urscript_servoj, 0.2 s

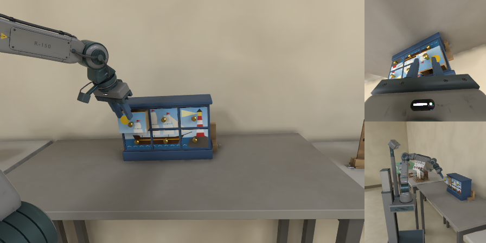R joints -96 29 -105 115 39 49 -17, 517 82 214, 47 -1 -88, 11 99 4, 32. Torso joints 430. Base. Camera -103 -377 416, 88 36 -30, 36 -93 -5
servoj([-1.6776, 0.5037, -1.8289, 1.9987, 0.6867, 0.8557, -0.2914])
rq_move(180)
set_torso([0.430])
set_base([0.000, 0.000, 0.0000])

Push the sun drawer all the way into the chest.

servoj([-1.7610, 0.3030, -1.8197, 2.0945, 0.6991, 0.6586, -0.6234])
set_base([0.000, 0.000, 0.0002])
